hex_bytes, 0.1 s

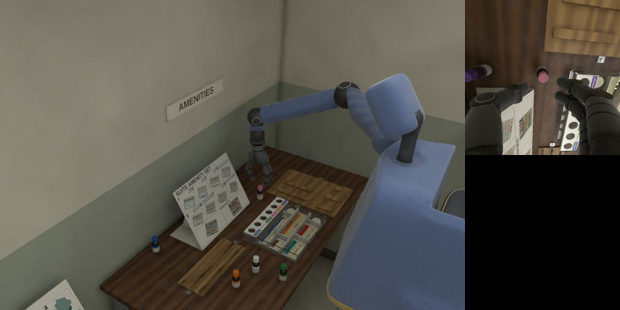R 138 1246 1827, 6 100 -4, 84 -7 -54, 50, tips 0 -37 177, 15 36 178, -15 36 178. Base. Camera 1365, 0 52 86, 100 0 0

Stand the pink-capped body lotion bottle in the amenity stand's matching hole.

81D7FD83D800800800AFF80081A8008007E88018007E6800800800800
